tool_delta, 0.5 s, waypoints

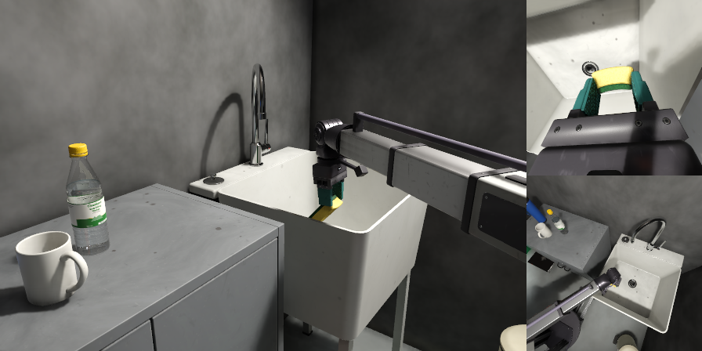R 183 434 1064, 6 100 -4, -60 0 -80, 51. Base. Camera 1309, 0 33 95, 100 1 0

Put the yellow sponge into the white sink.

R500497499499510500499
